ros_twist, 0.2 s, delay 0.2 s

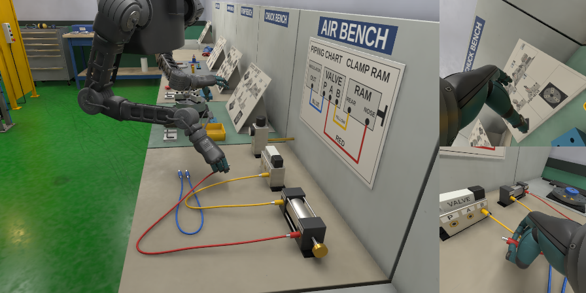R 391 -242 902, 24 30 -92, 76 -65 -2, 2, tips 19 34 106, 19 57 108, 7 45 63, -10 43 56. L 170 260 1023, 25 66 -71, -75 -34 -57, 96, tips 15 12 123, 21 -106 124, 4 -106 125, -13 -107 122. Base. Camera 710 -1111 1445, -32 84 -44, 93 36 1

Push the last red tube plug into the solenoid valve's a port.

right_twist: {linear: {x: 0.078, y: 0.060, z: -0.027}, angular: {x: -0.29, y: -0.13, z: -0.63}}
right_gripper: {position: 0.000}
right_thumb: {thumb_x: 0.000, thumb_y: 0.000, thumb_z: 0.000}
right_index: {index_x: 0.000, index_y: 0.000, index_z: 0.000}
right_middle: {middle_x: 0.000, middle_y: 0.000, middle_z: 0.000}
right_ring: {ring_x: 0.000, ring_y: 0.000, ring_z: 0.000}
left_twist: {linear: {x: 0.000, y: 0.000, z: 0.000}, angular: {x: 0.00, y: 0.00, z: 0.00}}
left_gripper: {position: 0.096}
left_thumb: {thumb_x: 0.000, thumb_y: 0.000, thumb_z: 0.000}
left_index: {index_x: 0.000, index_y: 0.000, index_z: 0.000}
left_middle: {middle_x: 0.000, middle_y: 0.000, middle_z: 0.000}
left_ring: {ring_x: 0.000, ring_y: 0.000, ring_z: 0.000}
cmd_vel: {linear: {x: 0.000, y: 0.000}, angular: {z: 0.00}}
